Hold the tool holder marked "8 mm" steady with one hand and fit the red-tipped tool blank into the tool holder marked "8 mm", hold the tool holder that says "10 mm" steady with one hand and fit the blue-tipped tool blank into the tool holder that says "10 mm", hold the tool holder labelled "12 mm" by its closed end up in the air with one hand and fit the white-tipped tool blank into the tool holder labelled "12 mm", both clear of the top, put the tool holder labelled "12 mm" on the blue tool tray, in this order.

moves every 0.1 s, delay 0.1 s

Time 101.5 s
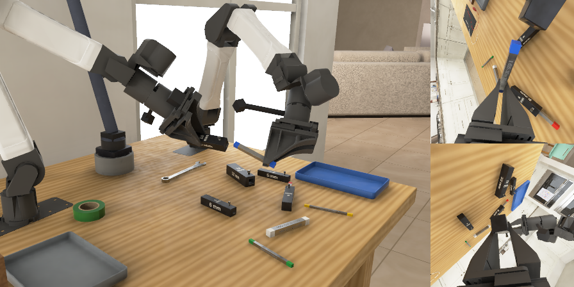C517 R495558471586552504533439572023 L527570450473564429501575567010

hold
L498495498
hold
R511471506
hold
hold
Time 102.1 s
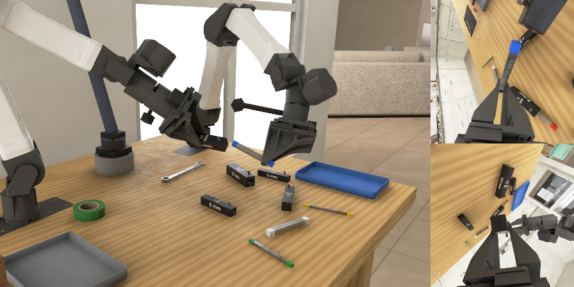C517 R495558471586552505533439573023 L527569450473564428501575567010

hold
L494494501498502500500
L489494503497502500500
R513469506 L487494504497502500500
R513468505 L488495503
R514465505507502487500 L489498502499502501500
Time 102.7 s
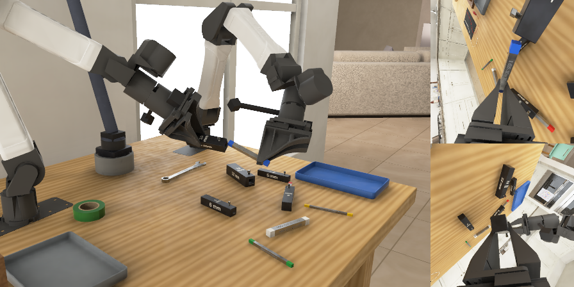C517 R495559470585552504533439572023 L524569452472564428502575566010

R516462504507503486500 L488502503500502502500
R518460503508503485500 L488506503501502503500
R518459504508503485500 L488508503501502502500
R519458504 L489502502499503499500
R520456504508504484500 L490498502497502495500
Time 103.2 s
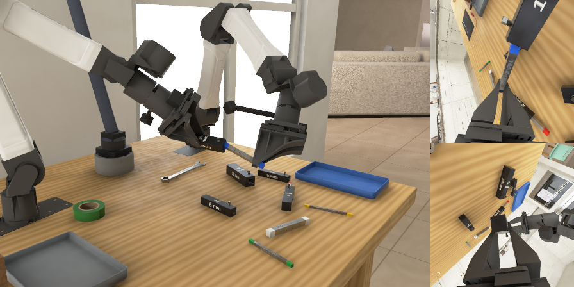C517 R495559470585552504533440573023 L522572453472564428502575566010

R521455504 L492494503495501492500
R521456504 L493491503494501489500
R520458504508503484500 L492489503494501488500
R519460504508503485500 L491487503494501489500
R518462504508503486500 L489488504496501494500
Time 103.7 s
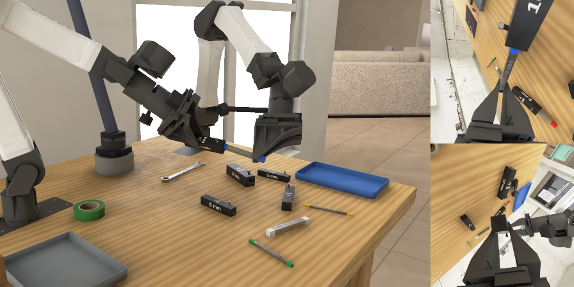C517 R494559470585553504534440573023 L522568452485561422515579559010

R517464505507503486500 L489489504497501498500
R517465505507502487500 L490490503497500499500
R516466506 L490491502497500499500
R515467506507501488500 L494492501
hold
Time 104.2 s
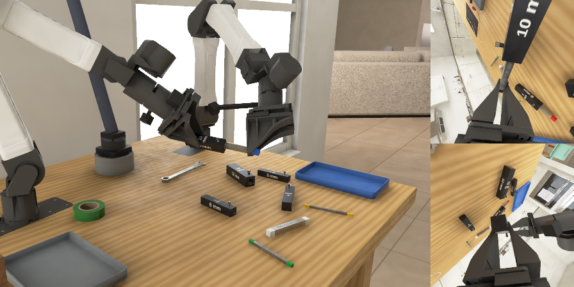C517 R495559471585552504533440572023 L519566454491560420521579557010

hold
L491495501
R515467506 L485496503498501501500
L483496505
R515466506506502487500 L484496505499502501500
